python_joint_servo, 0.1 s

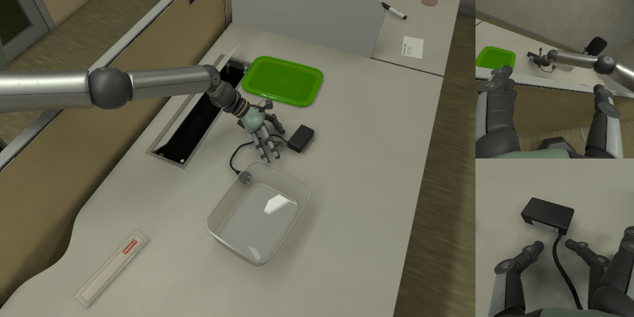R joints 84 13 -122 39 -43 -27 -118, 850 -325 21, 65 -44 -62, -52 -85 6, 35, tips 0 -27 145, 23 103 129, 0 25 146, -23 103 129. L joints 64 76 -46 133 -34 11 -153, 503 106 376, 44 -85 -29, -78 -52 35, 126, tips 0 76 145, 23 -74 147, 0 -74 147, -23 -74 147. Torso joints 637. Camera 509 -964 910, 17 55 -81, 94 -33 -3
right.servo_j([1.458, 0.226, -2.131, 0.685, -0.746, -0.479, -2.057])
right.gripper.move(0.035)
right.move_thumb(0.000, -0.027, 0.145)
right.move_index(0.023, 0.103, 0.129)
right.move_middle(0.000, 0.025, 0.146)
right.move_ring(-0.023, 0.103, 0.129)
left.servo_j([1.119, 1.320, -0.797, 2.325, -0.595, 0.187, -2.672])
left.gripper.move(0.126)
left.move_thumb(0.000, 0.076, 0.145)
left.move_index(0.023, -0.074, 0.147)
left.move_middle(0.000, -0.074, 0.147)
left.move_ring(-0.023, -0.074, 0.147)
torso.move(0.637)

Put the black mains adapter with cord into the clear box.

right.servo_j([1.470, 0.231, -2.128, 0.696, -0.755, -0.479, -2.055])
right.gripper.move(0.028)
right.move_thumb(0.000, -0.023, 0.145)
right.move_middle(0.000, 0.021, 0.146)
